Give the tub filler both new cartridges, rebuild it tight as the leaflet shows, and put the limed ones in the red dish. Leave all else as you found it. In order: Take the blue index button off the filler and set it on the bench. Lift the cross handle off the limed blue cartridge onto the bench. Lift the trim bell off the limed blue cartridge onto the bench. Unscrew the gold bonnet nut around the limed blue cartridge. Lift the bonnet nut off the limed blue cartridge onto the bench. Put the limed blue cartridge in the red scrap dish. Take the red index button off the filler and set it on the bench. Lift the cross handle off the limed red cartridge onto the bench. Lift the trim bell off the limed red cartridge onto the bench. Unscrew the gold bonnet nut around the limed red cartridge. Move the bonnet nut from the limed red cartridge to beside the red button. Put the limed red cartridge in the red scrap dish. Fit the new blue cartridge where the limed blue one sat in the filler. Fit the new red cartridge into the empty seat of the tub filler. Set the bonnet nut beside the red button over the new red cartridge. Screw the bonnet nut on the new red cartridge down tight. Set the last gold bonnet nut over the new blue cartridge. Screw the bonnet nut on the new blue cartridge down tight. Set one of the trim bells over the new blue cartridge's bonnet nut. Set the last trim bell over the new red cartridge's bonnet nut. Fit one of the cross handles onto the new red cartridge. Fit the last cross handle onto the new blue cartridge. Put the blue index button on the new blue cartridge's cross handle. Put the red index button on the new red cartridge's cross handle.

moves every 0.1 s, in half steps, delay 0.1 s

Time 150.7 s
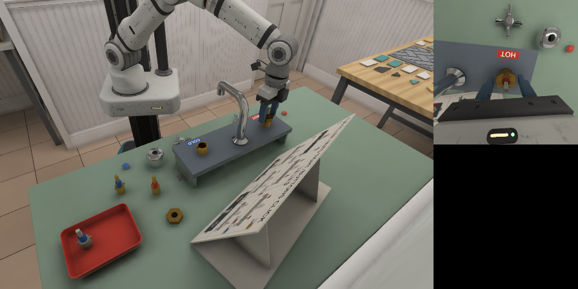C543 R553625418500600500571500570054e475539461

R500500500500608500500
R500498500500610500500
R500500500500610500500
R500500500499608498500
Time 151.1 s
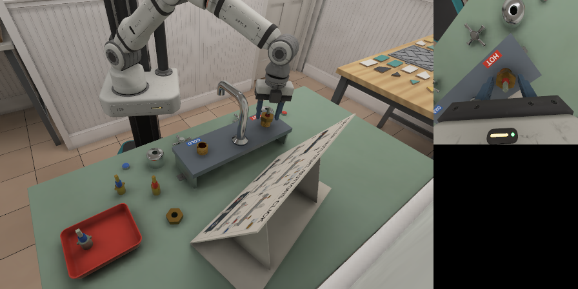C543 R553625418500600500599500487054e475539461

R500500500499608498500
R500498500500608500500
R500500500500608500500
R500500500500598500500
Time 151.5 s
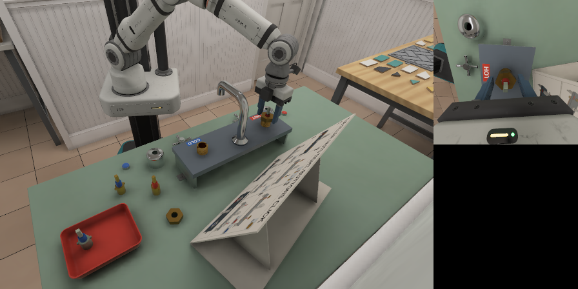C543 R553625418500600500560500420054e475539462

R499498502500560500500
R500500500500522500500
hold
R500500500500500500460
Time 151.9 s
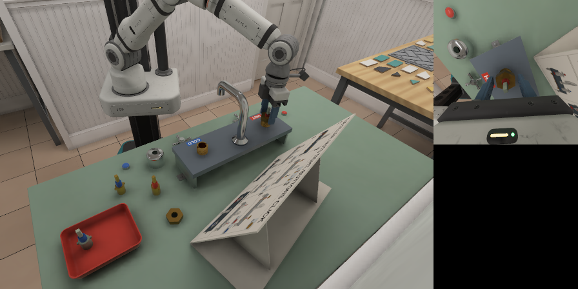C543 R553625418500600500527500404054e475539461

R500500500500498500460
R500500500500498500460
R500498500500500500460
R500498500500500500460
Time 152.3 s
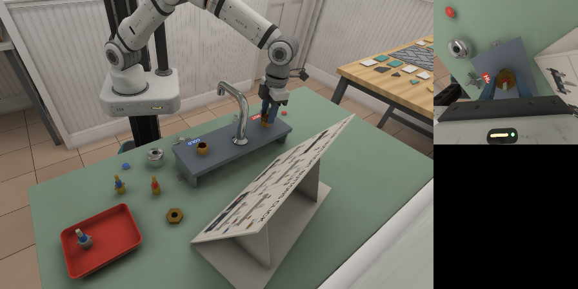C543 R553625418500600500527500404040e475539461

R500498500500500500490
R500498500500490500490
R500498500500450500490
R500498500500410500500
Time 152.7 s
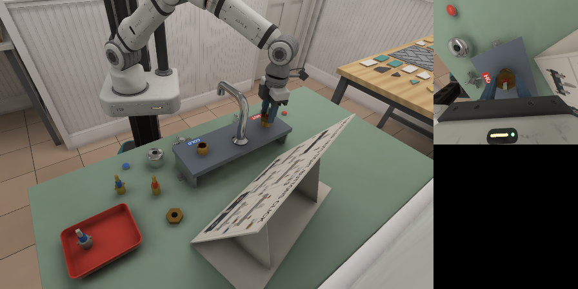C543 R553625418500600500534500406040e475539461

R500496500500392500500
R500496500500390500500
R500496500500390500500
R500496500500390500500
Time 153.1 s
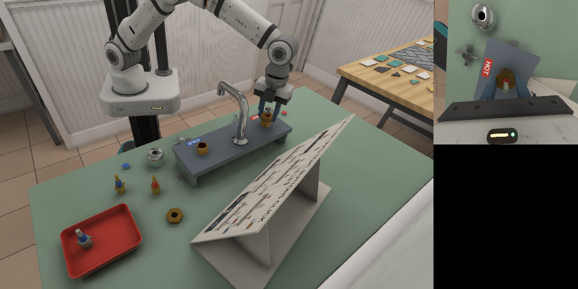C543 R553625418500600500590500457040e475539462

R500496500500390500500
R500496500500388500500
R500496500500388500500
R500496500499390502500
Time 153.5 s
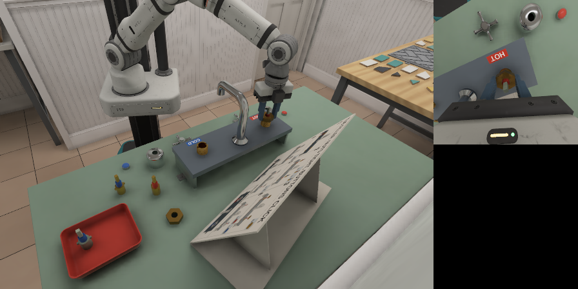C543 R553625418500600500593500537040e475538462

R500496500499390502500
R500496500499388502500
R500496500499388502500
R500496500499390502500
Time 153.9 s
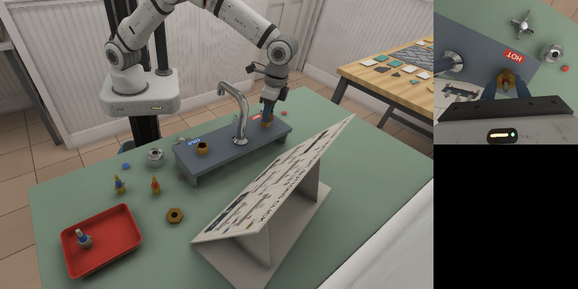C543 R552625418501600500546500589040e475538462

R500496500499390502500
R502496501499390502500
R502496501499388502500
R502496501499388502500
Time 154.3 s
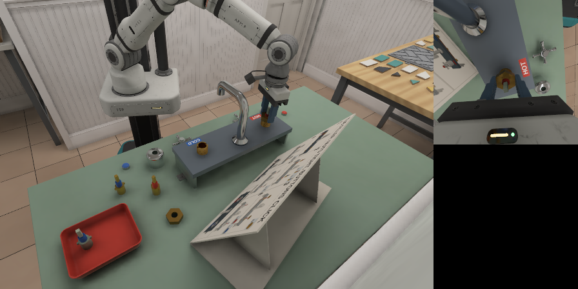C543 R552625418500600501457500590040e475539461

R502496501500390500500
R500496500500390500500
R500496500500388500500
R500496500500398500500
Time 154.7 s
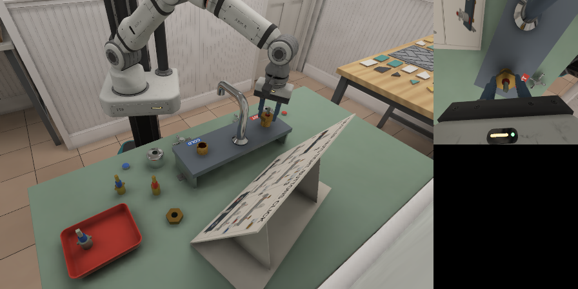C543 R553624418500600501405500530040e475539461

R500500500500440500500
R500500500500480500500
hold
hold
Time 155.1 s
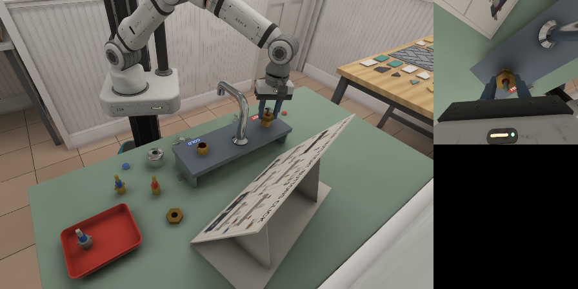C543 R553624418500600501400500493040e475539461

R499470502500500500507
R500438500498502499500
R498416501498518499500
R498416501500534500500
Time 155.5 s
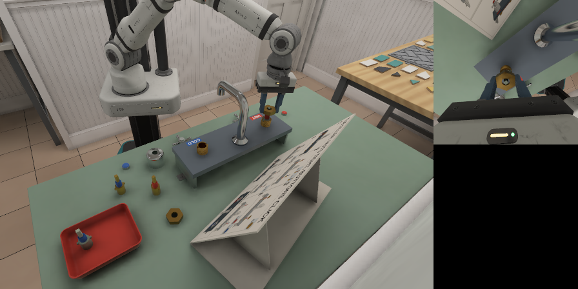C543 R553616418500600500400500495040e473537462

R502440507502540501500
R508474515502542501500
R525508527500554500500
R539528537500566500500
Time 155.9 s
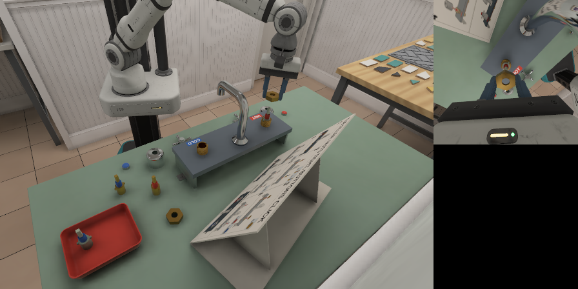C543 R554605420500600500403500526040e472535464

R545536539500576500500
R545536537500582500500
R543534536500584500500
R544534534500584500500
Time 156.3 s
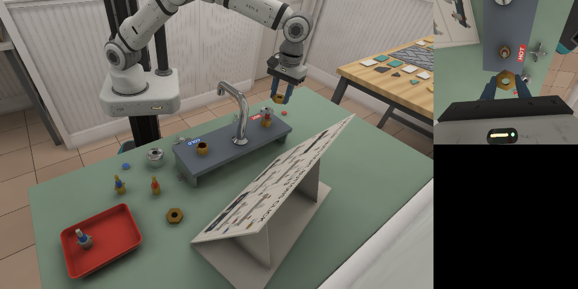C543 R563613428500600500433500574040e478540466

R541536531501584498500
R539538531501584498500
R539540531500584500500
R537544528500584500500
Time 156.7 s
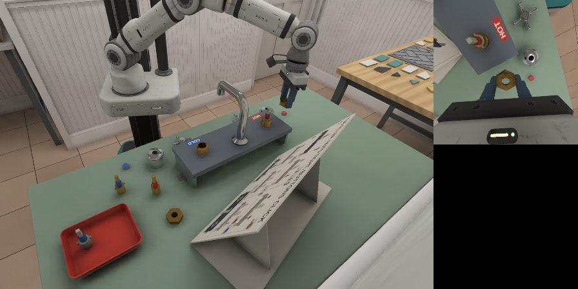C543 R572621435500600500489500599040e485546468

R536550526501584498500
R532554524501584498500
R530566524500584500500
R525576520500580500500
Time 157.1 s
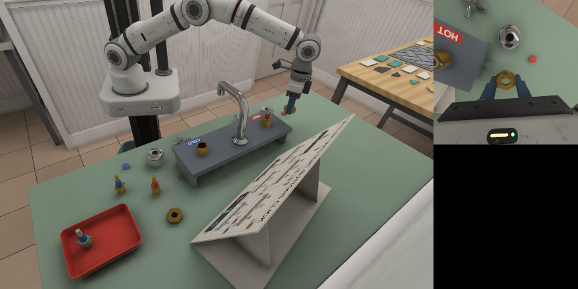C543 R579632441500600500549500587040e492555469

R515576511499568498500
R506568506499550498500
R503550503500528500500
R502530501
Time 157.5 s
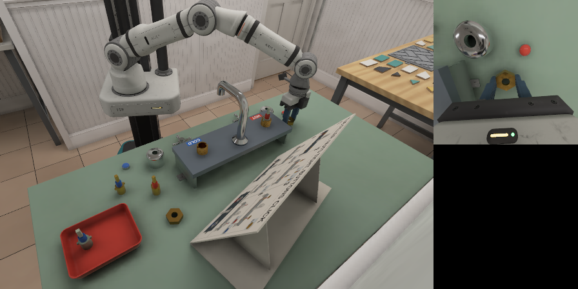C543 R582648443500600500582500557040e497562470

R500512500
R498502499500500500507
hold
hold
hold
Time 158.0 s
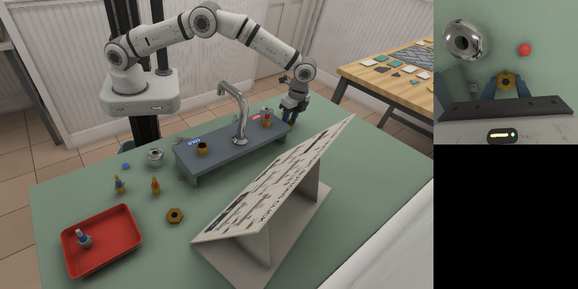C543 R582650443500600500583500556040e498564470

hold
R500500500
hold
hold
hold
R500500500500500500518
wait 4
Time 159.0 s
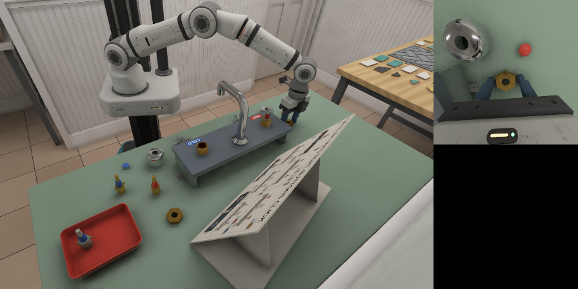C543 R582650443500600500583500556058e498564470

hold
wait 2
R500474500500500500470
R498446499
R491420495
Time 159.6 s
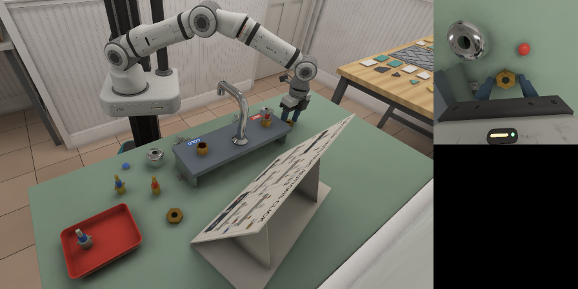C543 R583646443500600500583500556058e497564470

R485408489
R475404480
R465408471
R453420461500500500500
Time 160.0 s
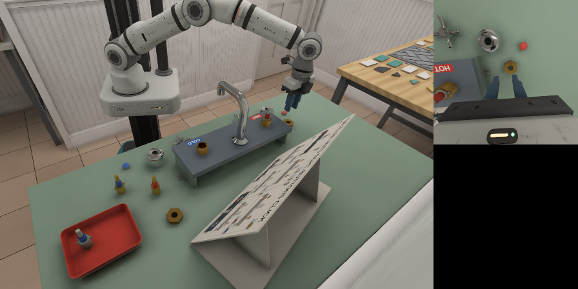C543 R578627440500600500583500556028e492555470

R445430454
R437442447
R430456441
R426474440
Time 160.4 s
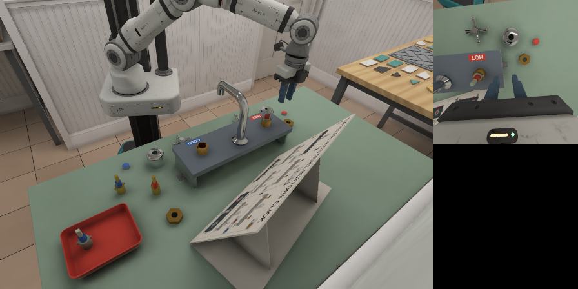C543 R568614431500600500583500556028e483544467

R430490443
R448510457
R470526474
R488538490
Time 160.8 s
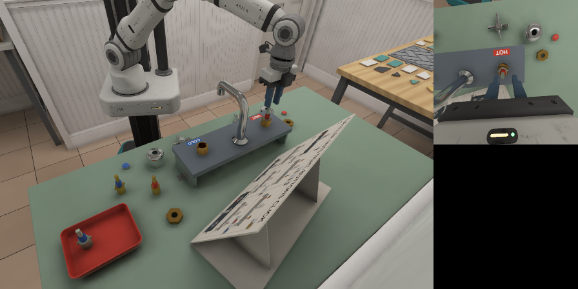C543 R553613419501600500583499556028e474537463

R497540497
R500526500
hold
hold
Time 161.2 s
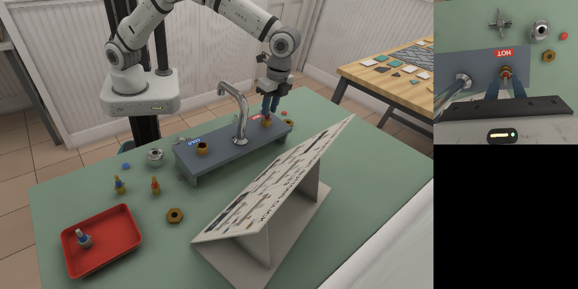C543 R553619418500600500583500556028e474537462

R500500500500500500472
R500500500
hold
hold
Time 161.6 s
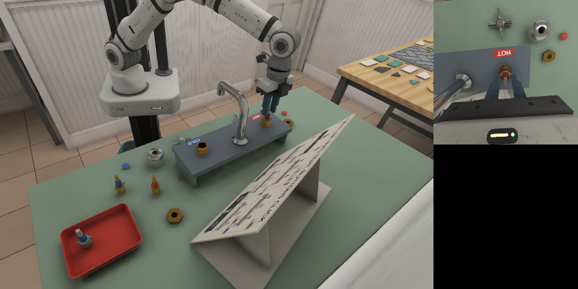C543 R553619418500600500583500556022e474538462

hold
hold
hold
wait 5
R500472500500500500507
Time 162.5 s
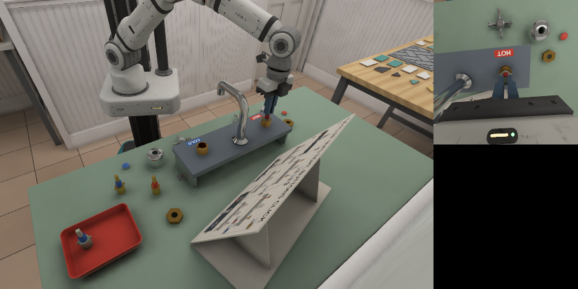C543 R553619418500600500583500556007e474537462

R500440500
R499412496
R498406485
R496420465
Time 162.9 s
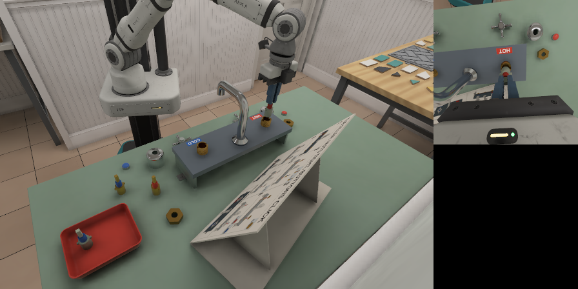C543 R553606417500600500583500556008e472536463

R493444448
R485474426
R474498408
R461518402
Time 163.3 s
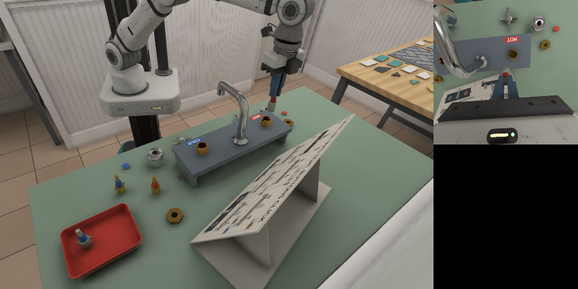C543 R550596405500600500583500556008e473539457

R451528406
R443530412
R437530418
R430530422
